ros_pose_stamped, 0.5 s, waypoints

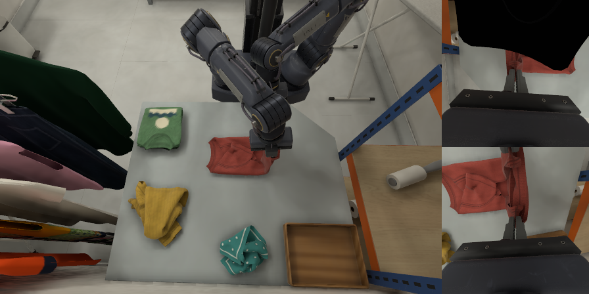R 544 -16 168, 0 17 -99, -1 99 17, 3. L 418 -15 170, 30 16 -94, 0 -99 -17, 4. Base. Camera 830 -150 817, -42 -3 -91, -3 100 -2
right_pose: {position: {x: 0.5436, y: -0.0162, z: 0.1684}, orientation: {x: 0.005, y: -0.996, z: -0.086, w: 0.000}}
right_gripper: {position: 0.0032}
left_pose: {position: {x: 0.4179, y: -0.0148, z: 0.1701}, orientation: {x: -0.985, y: 0.013, z: -0.152, w: 0.084}}
left_gripper: {position: 0.0037}
base: {forward: 0.0000, left: 0.0000, turn_left: 0.000}

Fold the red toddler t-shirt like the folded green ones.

right_pose: {position: {x: 0.5455, y: -0.0761, z: 0.1484}, orientation: {x: 0.005, y: -0.994, z: -0.109, w: 0.001}}
right_gripper: {position: 0.0015}
left_pose: {position: {x: 0.4198, y: -0.0748, z: 0.1501}, orientation: {x: -0.984, y: 0.013, z: -0.157, w: 0.087}}
left_gripper: {position: 0.0017}
base: {forward: 0.0000, left: 0.0003, turn_left: 0.000}
